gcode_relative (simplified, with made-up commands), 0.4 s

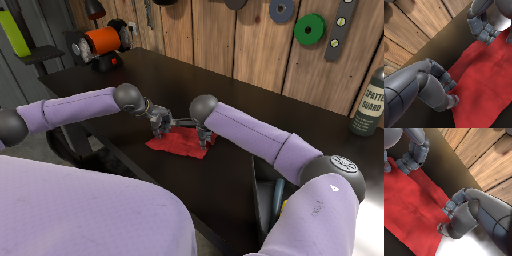R 611 -126 915, 1 1 -100, 100 4 1, 13, tips 16 15 105, 26 43 106, 7 43 106. L 631 20 915, 2 -1 -100, -96 29 -2, 11, tips 17 -15 105, 26 -42 106, 7 -42 106. Camera 59 -247 1382, 77 22 -59, 25 -97 -4

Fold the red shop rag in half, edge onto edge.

T1 G91 G1 X-0.4 Y0.7 Z-1.0 A0.0 B0.0 C0.0 S0.0
T1 M100 (thumb) 1.8 22.0 -4.2
T1 M100 (index) 0.0 -8.4 -5.2
T1 M100 (middle) 0.0 -3.4 -2.2
T2 G91 G1 X-0.3 Y0.2 Z-0.8 A0.0 B0.0 C0.0 S0.0
T2 M100 (thumb) 1.3 -20.8 -3.2
T2 M100 (index) 0.0 8.8 -4.7
T2 M100 (middle) 0.0 3.0 -2.4
